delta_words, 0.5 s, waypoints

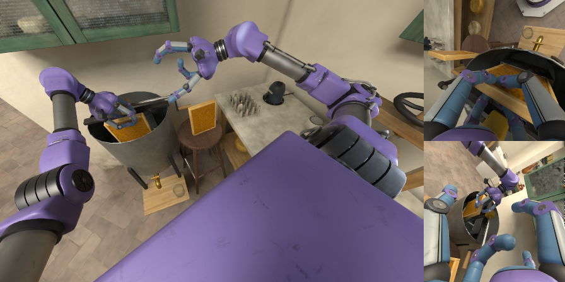R -150 267 510, -92 38 -4, -15 -27 95, 195, tips 0 -113 178, 64 0 179, 0 124 172, 26 0 113. L -396 503 510, 49 85 18, -13 28 -95, 20, tips 0 20 176, 16 10 174, -3 -19 175, -19 -9 175. Camera 721, 0 80 60, 100 0 0

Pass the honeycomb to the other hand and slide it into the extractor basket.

R right 0t500500500i500500500m500500500r500500500 L left 1 down 68 tipaway 0 close 15t496478485i478472484m518528479r528526478
